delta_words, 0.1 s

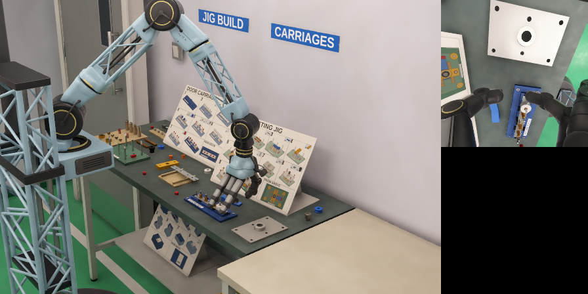R 74 936 1875, -3 100 2, -73 -1 -69, 39, tips 0 -32 157, 30 125 157, 0 30 160, -30 122 160. Base. Camera 1011, 0 36 93, 100 0 0

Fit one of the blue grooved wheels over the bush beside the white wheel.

R right 67 up 4 near 22 tipaway 2 ccw 5 tipleft 1 open 1t500500500i500500500m500500500r500503498 B500500500
